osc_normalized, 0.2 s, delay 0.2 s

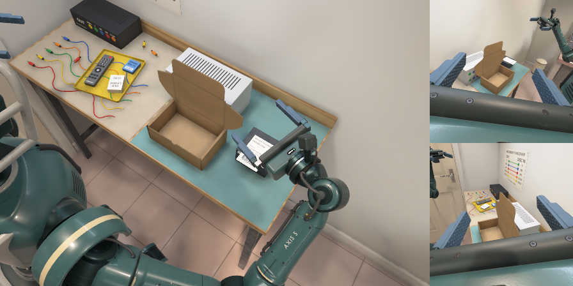R 471 -308 415, 27 96 -7, 93 -24 27, 110. L 268 327 418, 63 -77 -7, -77 -63 -7, 110. Base. Camera 89 -505 1002, 40 34 -85, 65 -76 1

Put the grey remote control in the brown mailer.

[0.000, 0.000, 0.000, 0.000, 0.000, 0.000, -1.00, 0.000, 0.000, 0.000, 0.000, 0.000, 0.000, -1.00, 0.020, 0.066, -0.016]
